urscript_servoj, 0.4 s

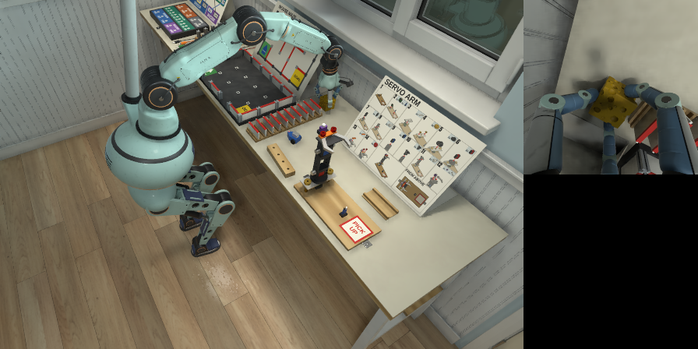R joints 9 44 62 4 54 168, 646 -91 792, 14 1 -99, -99 -3 -14, 47, tips 0 -28 144, 30 13 146, -31 14 146. Torso joints 146. Base. Camera -188 -1098 1734, 30 59 -75, 90 -44 2
servoj([0.1496, 0.7761, 1.0889, 0.0767, 0.9377, 2.9250])
rq_move(171)
set_thumb([0.000, -0.028, 0.144])
set_index([0.030, 0.013, 0.146])
set_middle([-0.031, 0.014, 0.146])
set_torso([0.146])
set_base([0.000, 0.000, 0.0000])

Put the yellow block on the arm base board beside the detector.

servoj([0.1538, 0.7210, 1.0916, 0.0756, 0.9904, 2.9249])
rq_move(197)
set_thumb([0.000, -0.022, 0.142])
set_index([0.013, 0.009, 0.141])
set_middle([-0.014, 0.009, 0.141])
set_base([0.000, 0.000, 0.0001])
